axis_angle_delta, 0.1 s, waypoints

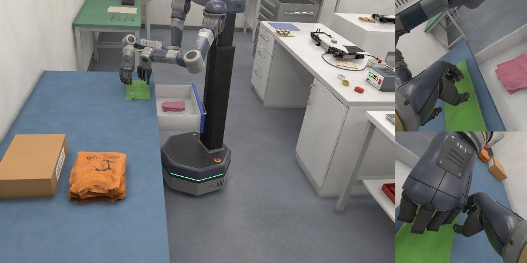R 491 0 857, 1 4 -100, 42 91 4, 40, tips 15 20 124, 21 74 125, 4 74 126, -13 74 122, -27 76 109. L 393 22 856, -1 -3 -100, 21 98 -3, 39, tips 15 -20 124, 21 -73 125, 4 -74 125, -13 -74 122, -27 -76 109. Base. Camera 1090 1897 1727, -43 -74 -52, -89 46 7

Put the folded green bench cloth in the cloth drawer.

right position: 0.0 0.0 -0.2; rotation: -0.82 0.47 0.34 0.4; gripper: 4.0; thumb: 0.0 0.1 0.0; index: 0.0 0.0 0.0; middle: 0.0 0.0 0.0; ring: 0.0 0.0 0.0; little: 0.0 0.0 0.0
left position: 0.0 0.0 -0.2; rotation: 0.74 0.61 0.28 0.3; gripper: 3.8; thumb: -0.1 -0.1 0.0; index: 0.0 0.1 0.0; middle: 0.0 0.1 0.0; ring: 0.0 0.0 0.0; little: 0.0 0.0 0.0
base: 0.1 -0.1 0.0
